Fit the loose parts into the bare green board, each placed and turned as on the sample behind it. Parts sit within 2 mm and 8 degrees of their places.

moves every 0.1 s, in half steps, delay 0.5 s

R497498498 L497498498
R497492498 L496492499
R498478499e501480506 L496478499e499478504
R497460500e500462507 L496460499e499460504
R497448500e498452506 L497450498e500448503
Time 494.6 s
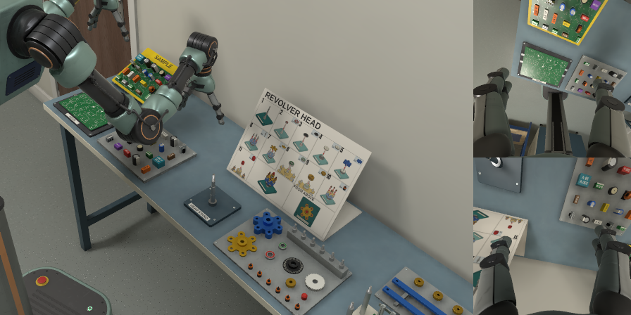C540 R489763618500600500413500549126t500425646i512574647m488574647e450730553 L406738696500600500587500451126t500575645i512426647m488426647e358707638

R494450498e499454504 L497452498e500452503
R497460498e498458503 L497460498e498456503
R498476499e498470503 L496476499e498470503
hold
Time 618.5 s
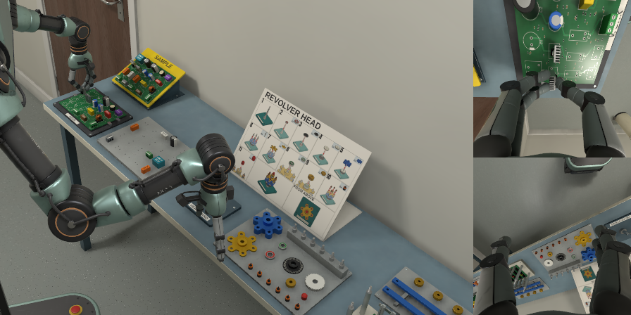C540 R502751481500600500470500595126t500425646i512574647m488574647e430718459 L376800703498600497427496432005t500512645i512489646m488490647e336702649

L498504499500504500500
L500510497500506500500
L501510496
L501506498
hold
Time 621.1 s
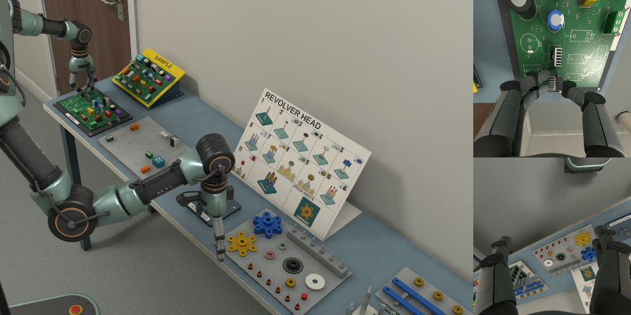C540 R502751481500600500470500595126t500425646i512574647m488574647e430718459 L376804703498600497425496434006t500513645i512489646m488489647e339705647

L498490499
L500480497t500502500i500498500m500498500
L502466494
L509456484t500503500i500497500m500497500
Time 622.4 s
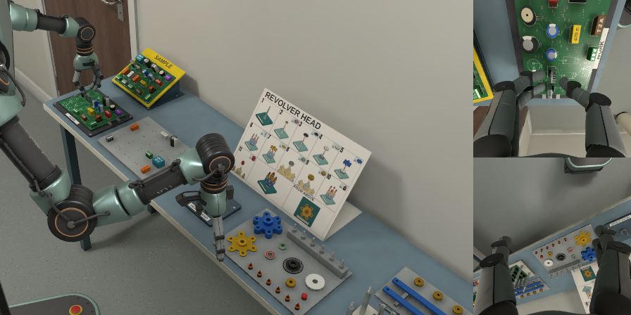C540 R502751481500600500470500595126t500425646i512574647m488574647e430718459 L387796689498600498425497434022t500520645i512481647m488481647e331704645

L587498395501500498500
L586498394502498497500
L586498394
L586498394501500498500
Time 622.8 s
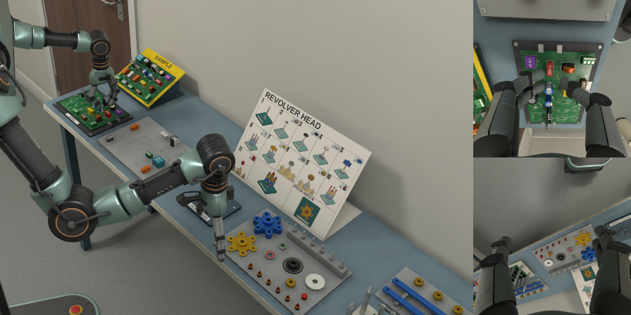C540 R502751481500600500470500595126t500425646i512574647m488574647e430718459 L404796670500600499426500433023t500520645i512480647m488480647e335713637

L583498397503500500500
L576500404504500498500
L567502416
L548512441
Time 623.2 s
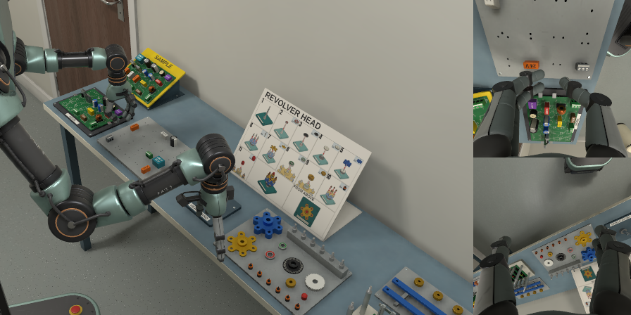C540 R502751481500600500470500595126t500425646i512574647m488574647e430718459 L422796648501600501426502432023t500520645i512480647m488480647e347725620

L528520466
L510520487
L500512497
L496506502
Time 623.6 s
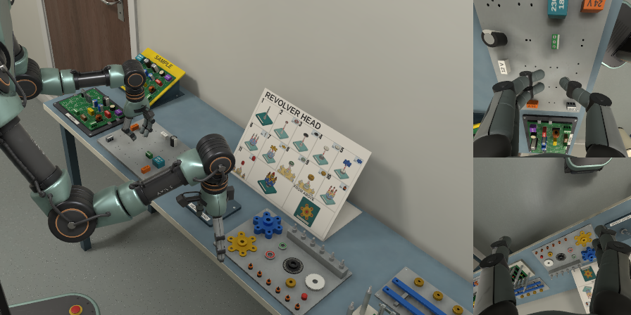C540 R502751480500600500470500595126t500425646i512574647m488574647e430718459 L439796627502600503427503432023t500520645i512480647m488480647e363730600

hold
hold
hold
hold
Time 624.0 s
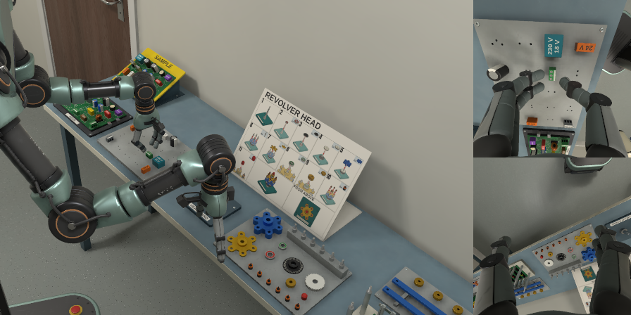C540 R502751480500600500470500595126t500425646i512574647m488574647e430718459 L447800618503600503427504432023t500520645i512480647m488480647e370729593

hold
L496498502
hold
hold
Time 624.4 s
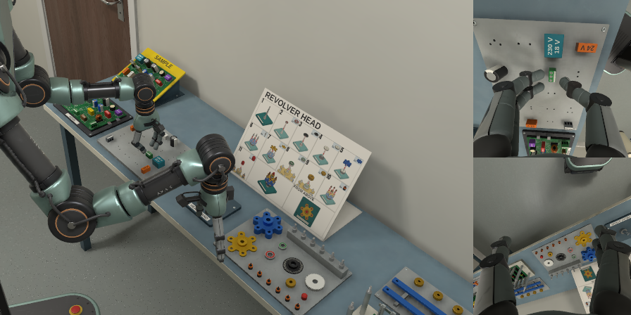C540 R502751480500600500470500595126t500425646i512574647m488574647e430718459 L447800618503600503427504432023t500520645i512480647m488480647e370729593

hold
L499510502500498500500
L498520503
L496526502
L497524500500500497500t500496500i500504500m500505500
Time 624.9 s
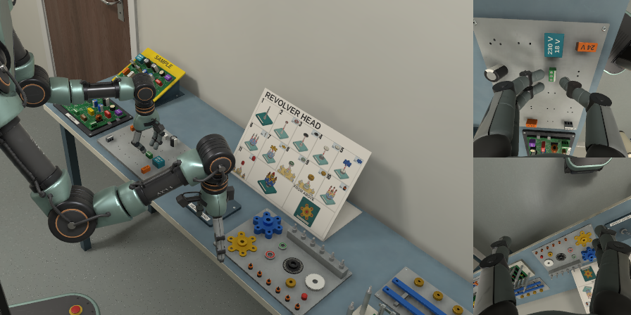C540 R502751480500600500470500595126t500425646i512574647m488574647e430718459 L447800619503600503427504432023t500520645i512480647m488480647e370729593

L498518499t500495500i500505500m500506500
L498512499t500495500i500505500
Lt500495500i500505500m500506500
Lt500495500i500505500m500506500
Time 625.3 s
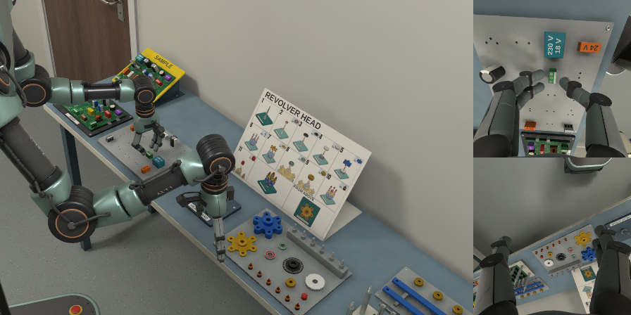C540 R502751480500600500470500595126t500425646i512574647m488574647e430718459 L447804619503600503427504432023t500520645i512480647m488480647e370729594

Lt500498500i500505500m500506500
Lt500498499i500502499m500502499
L497498500t500494497i500503498m500504497
L497490500t500490496i500505497m500506497
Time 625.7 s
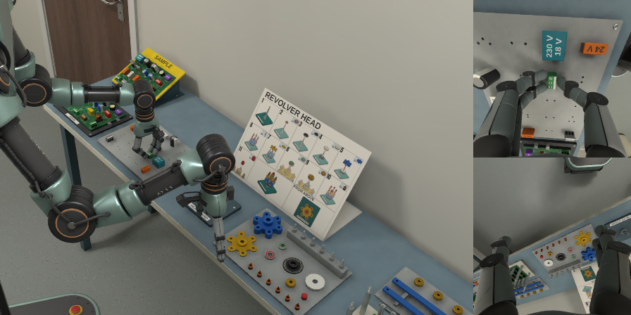C540 R502751480500600500470500595126t500425646i512574647m488574647e430718459 L447807619504600503427505432012t500515645i512486647m488486647e370729594

L496480502i500506497
L488460509i500506498
L476446519m500507497
L451450539
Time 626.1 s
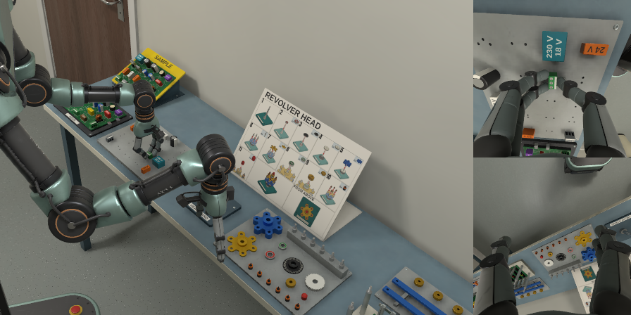C540 R502751480500600500470500595126t500425646i512574647m488574647e430718459 L447807619504600503427505432010t500514646i512487647m488488647e370729594

L428466557
L408482574
L401494581499500502500
L397498586
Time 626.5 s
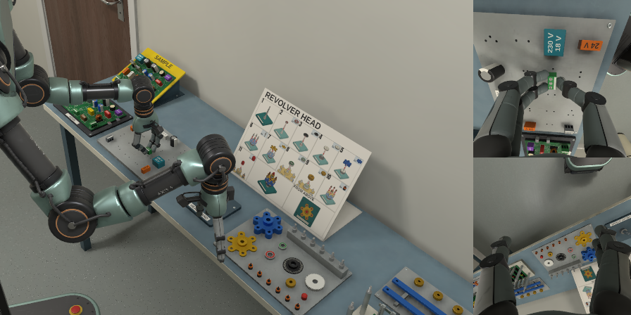C540 R502751480500600500470500595126t500425646i512574647m488574647e430718459 L445801620504600503427505432008t500513645i512487646m488488647e369730594

L395498584
L394500586
L397500583
L394498586
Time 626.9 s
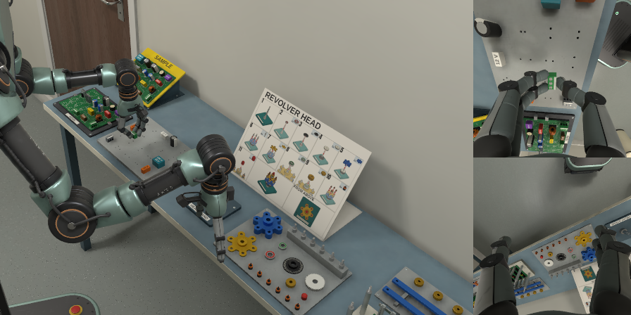C540 R502751480500600500470500595126t500425646i512574647m488574647e430718459 L430795632504600503427505432008t500513645i512487646m488488647e355730603

L397498583499500502500
L394498583
L395498584
L397498583
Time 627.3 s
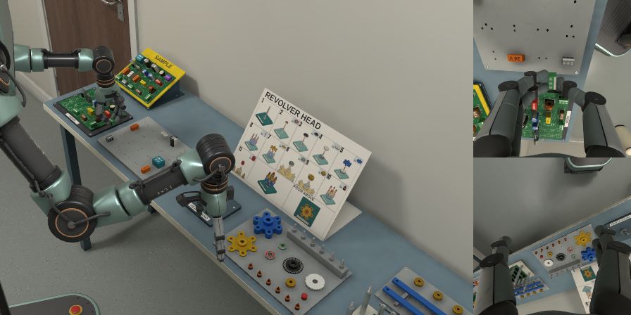C540 R502751481500600500470500595126t500425646i512574647m488574647e430718459 L409795650503600503427504432008t500513645i512487646m488488647e335722622

L397500583
L404504576
L417512565
L440524545
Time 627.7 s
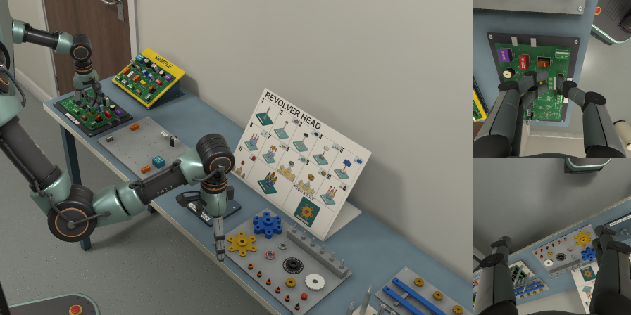C540 R502751481500600500470500595126t500425646i512574647m488574647e430718459 L388795667502600502427503432008t500513645i512487646m488488647e320704640

L464532525
L483528510
L494518501
hold
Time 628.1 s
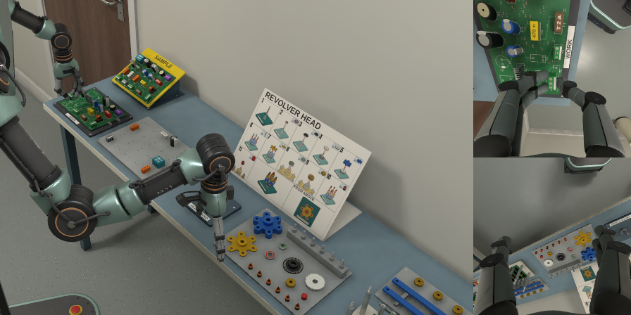C540 R502751481500600500470500595126t500425646i512574647m488574647e430718459 L368796684502600502427503432008t500513645i512487646m488488647e315686651

hold
hold
hold
hold
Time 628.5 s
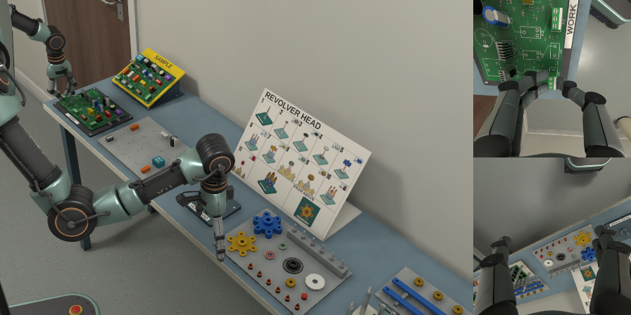C540 R502751481500600500470500595126t500425646i512574647m488574647e430718459 L361803689502600502427503432008t500513645i512487646m488488647e315691648

hold
L500496497
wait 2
L498498496
hold
L500500497
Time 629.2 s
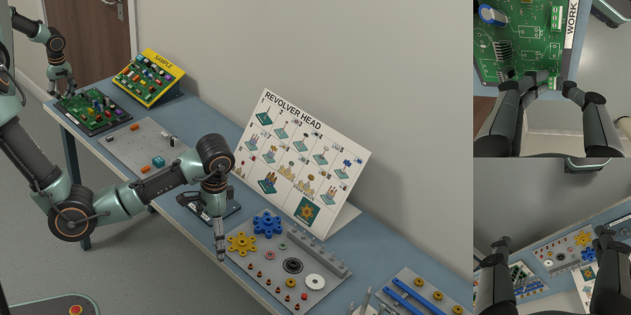C540 R502751481500600500470500595126t500425646i512574647m488574647e430718459 L361803689502600502427503432008t500513645i512487646m488488647e315691648

L498506499500504500500
L500512497500506500500
L501510496500506500500
L501506496
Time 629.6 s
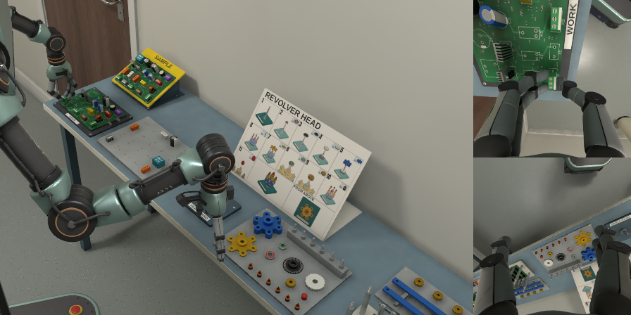C540 R502751481500600500470500595126t500425646i512574647m488574647e430718459 L361803689502600502427503432008t500513645i512487646m488488647e315691648

L500502500
L499500502
L496500502
L494500501
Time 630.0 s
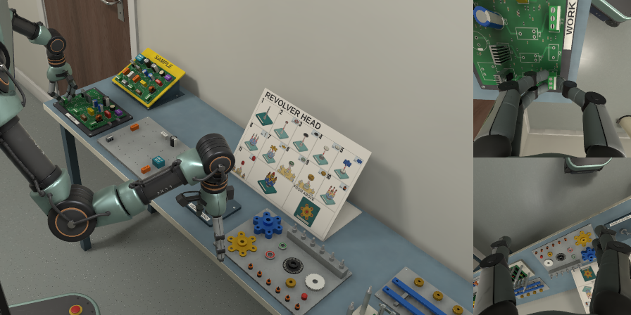C540 R502751481500600500470500595126t500425646i512574647m488574647e430718459 L361805689502600502425503434008t500513645i512487646m488488647e316693647

L494500498
L496498495
L498500496
L501502498
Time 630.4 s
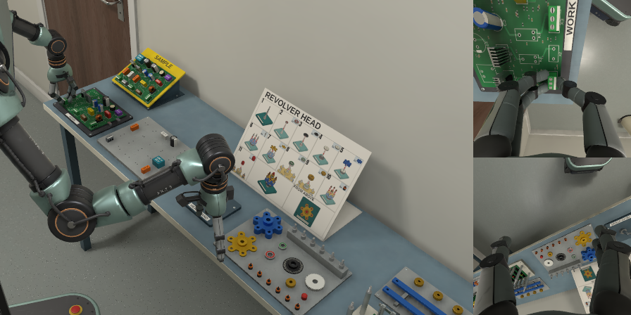C540 R502751481500600500470500595126t500425646i512574647m488574647e430718459 L361805689502600502425503434008t500513645i512487646m488488647e316694646

hold
hold
hold
Lt500496498i500503499m500503499
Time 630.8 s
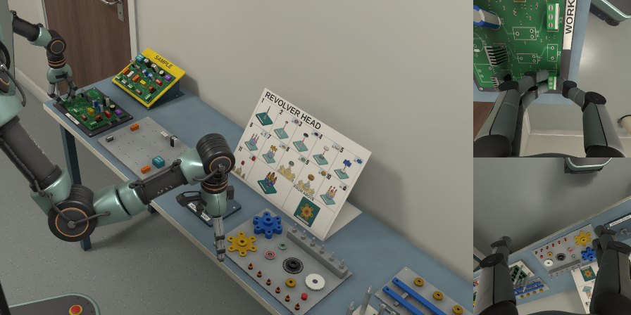C540 R502751481500600500470500595126t500425646i512574647m488574647e430718459 L361806689502600502425503434008t500513645i512487646m488488647e316694646

Lt500501500i500501500m500501500
Lt500502500i500498500m500499500
Lt500502500i500497500m500497500
Lt500503500i500496500m500496500
Lt500502500
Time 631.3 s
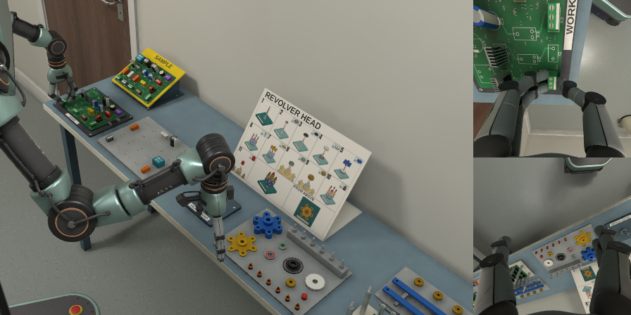C540 R502751481500600500470500595126t500425646i512574647m488574647e430718459 L361806689502600502425503434008t500513645i512487646m488488647e316695646

Lm500497500
Lt500501500
L498494499
L498486499
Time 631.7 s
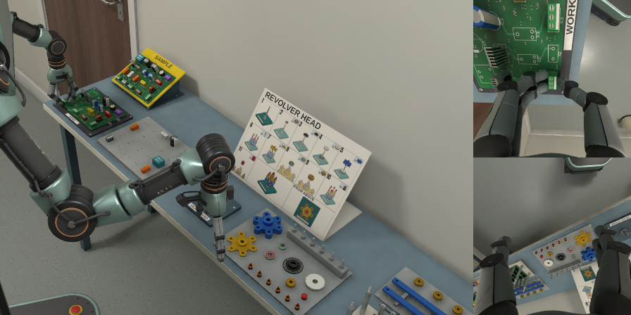C540 R502751481500600500470500595126t500425646i512574647m488574647e430718459 L361806689502600502425503434013t500516645i512485647m488486647e316695646

L500472497500498500500t500501500i500499500m500499500
L506456492500492500500
L521456475500478500500t500502500i500498500m500499500
L543470452500460500500i500499500m500499500
L564484430501442498500i500499500m500499500
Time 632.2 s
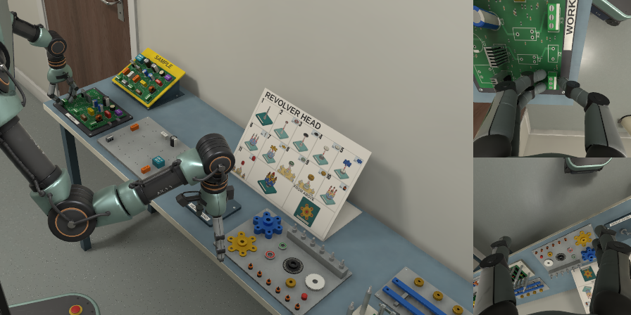C540 R502751481500600500470500595126t500425646i512574647m488574647e430718459 L361806689502600502425503434018t500518646i512483647m488483647e316695646

L578492418501428498500
L585496411500418500500
L593498405500412500500
L596498400501408498500
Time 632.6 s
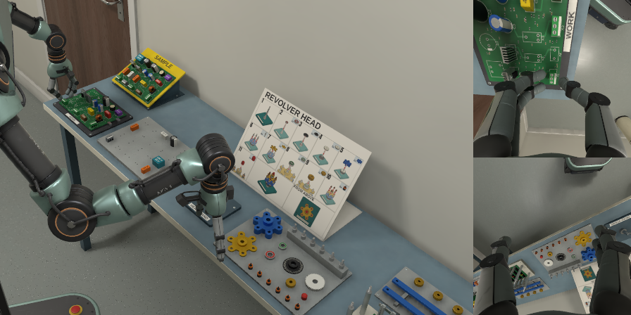C540 R502751481500600500470500595126t500425646i512574647m488574647e430718459 L363799687502600502429503429020t500519646i512482647m488482647e315687651

L599498396501406498500
L599498396500406500500
L590498405502414501500
L575500421502428501500
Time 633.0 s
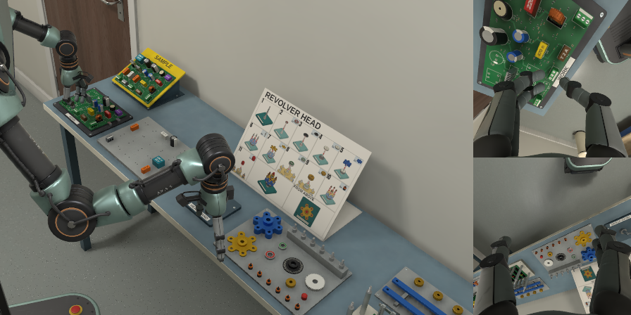C540 R502751481500600500470500595126t500425646i512574647m488574647e430718459 L381797669501600503478503403022t500520646i512481647m488481647e317701642

L548510448500452500500
L525516469500472500500
L507514488500488500500
L500508497
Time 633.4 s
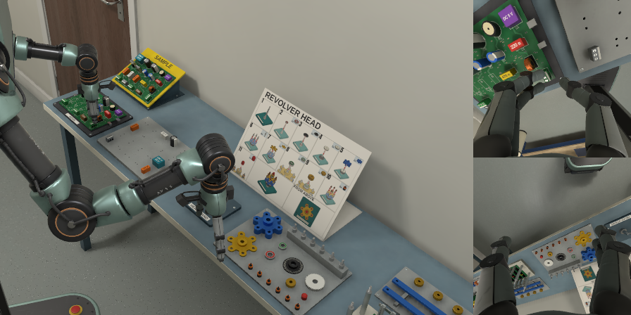C540 R502751481500600500470500595126t500425646i512574647m488574647e430718459 L401797648499600503542504409022t500520646i512481647m488481647e330721622

L499504502
hold
hold
hold
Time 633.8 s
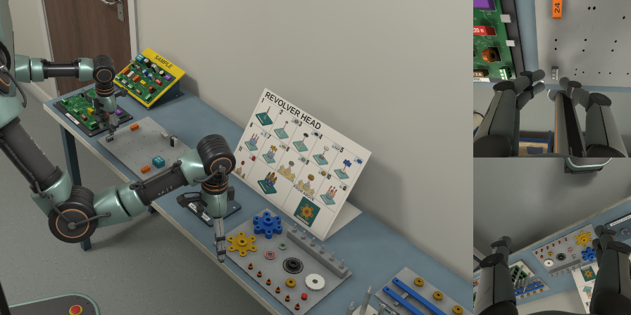C540 R502751480500600500470500595126t500425646i512574647m488574647e430718459 L411799638497600503568505427022t500520646i512481647m488481647e338727612

hold
hold
L494500501
hold
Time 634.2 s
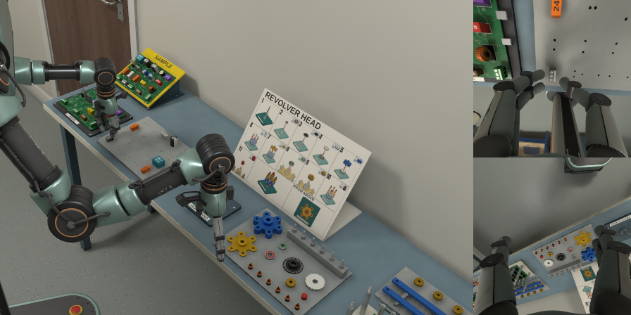C540 R502751481500600500470500595126t500425646i512574647m488574647e430718459 L411800638497600503568504427022t500520646i512481647m488481647e338727612

hold
hold
L500508500
L500518500
L498526499
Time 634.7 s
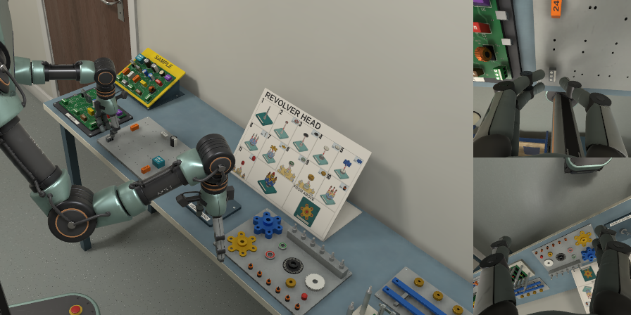C540 R502751481500600500470500595126t500425646i512574647m488574647e430718459 L411800638497600503568504427022t500520646i512481647m488481647e338727612

L498526499t500495500i500505500m500505500
L498518499m500506500
L498510499t500495500i500506500m500506500
Lt500495500i500506500m500506500
